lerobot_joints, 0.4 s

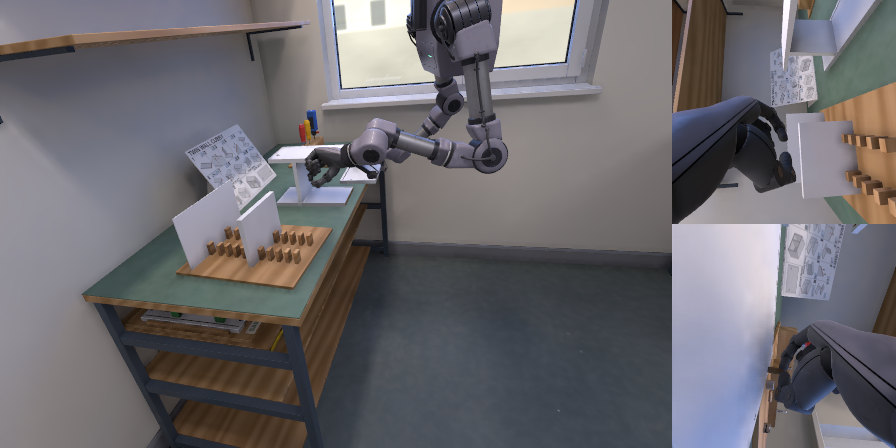R joints -28 17 79 -100 -39 75, 311 -468 836, 21 -85 -49, 97 11 23, 0, tips 16 37 108, 21 53 109, 5 45 63, -12 43 55, -28 40 50. L joints -15 9 128 34 -45 -81, 480 245 1026, 80 20 -57, -38 90 -21, 6, tips 16 -31 108, 22 -62 110, 5 -43 74, -11 -40 66, -27 -38 59. Torso joints 577. Base. Camera 372 1259 1417, 4 -88 -47, -99 1 -11
{"right_j1.pos": -28.4, "right_j2.pos": 16.9, "right_j3.pos": 78.5, "right_j4.pos": -99.8, "right_j5.pos": -39.3, "right_j6.pos": 75.0, "right_grip.pos": 0, "right_thumb_x.pos": 15.6, "right_thumb_y.pos": 37.4, "right_thumb_z.pos": 107.5, "right_index_x.pos": 21.4, "right_index_y.pos": 53.2, "right_index_z.pos": 109.1, "right_middle_x.pos": 5.0, "right_middle_y.pos": 44.6, "right_middle_z.pos": 62.7, "right_ring_x.pos": -11.8, "right_ring_y.pos": 43.2, "right_ring_z.pos": 55.3, "right_little_x.pos": -27.8, "right_little_y.pos": 40.4, "right_little_z.pos": 50.4, "left_j1.pos": -15.2, "left_j2.pos": 8.8, "left_j3.pos": 127.6, "left_j4.pos": 33.7, "left_j5.pos": -44.8, "left_j6.pos": -81.1, "left_grip.pos": 7, "left_thumb_x.pos": 16.0, "left_thumb_y.pos": -31.3, "left_thumb_z.pos": 108.4, "left_index_x.pos": 22.2, "left_index_y.pos": -62.0, "left_index_z.pos": 109.9, "left_middle_x.pos": 5.0, "left_middle_y.pos": -43.5, "left_middle_z.pos": 74.1, "left_ring_x.pos": -11.3, "left_ring_y.pos": -40.2, "left_ring_z.pos": 66.0, "left_little_x.pos": -27.1, "left_little_y.pos": -37.8, "left_little_z.pos": 59.3, "t1.pos": 576.8, "forward.pos": 0.0, "left.pos": 0.0, "turn_left.pos": 0.0}

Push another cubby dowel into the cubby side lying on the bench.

{"right_j1.pos": -28.3, "right_j2.pos": 16.5, "right_j3.pos": 78.0, "right_j4.pos": -100.7, "right_j5.pos": -39.5, "right_j6.pos": 75.7, "right_grip.pos": 0, "right_thumb_x.pos": 17.7, "right_thumb_y.pos": 43.7, "right_thumb_z.pos": 105.2, "right_index_x.pos": 21.4, "right_index_y.pos": 46.2, "right_index_z.pos": 104.2, "right_middle_x.pos": 5.0, "right_middle_y.pos": 44.6, "right_middle_z.pos": 62.7, "right_ring_x.pos": -11.7, "right_ring_y.pos": 43.2, "right_ring_z.pos": 55.2, "right_little_x.pos": -27.6, "right_little_y.pos": 40.5, "right_little_z.pos": 50.3, "left_j1.pos": -15.2, "left_j2.pos": 8.8, "left_j3.pos": 127.6, "left_j4.pos": 33.7, "left_j5.pos": -44.8, "left_j6.pos": -81.1, "left_grip.pos": 7, "left_thumb_x.pos": 16.1, "left_thumb_y.pos": -30.8, "left_thumb_z.pos": 108.4, "left_index_x.pos": 22.3, "left_index_y.pos": -62.1, "left_index_z.pos": 110.2, "left_middle_x.pos": 5.0, "left_middle_y.pos": -43.5, "left_middle_z.pos": 74.2, "left_ring_x.pos": -11.4, "left_ring_y.pos": -40.1, "left_ring_z.pos": 65.7, "left_little_x.pos": -27.1, "left_little_y.pos": -37.7, "left_little_z.pos": 59.4, "t1.pos": 576.7, "forward.pos": -0.1, "left.pos": 0.1, "turn_left.pos": 0.0}
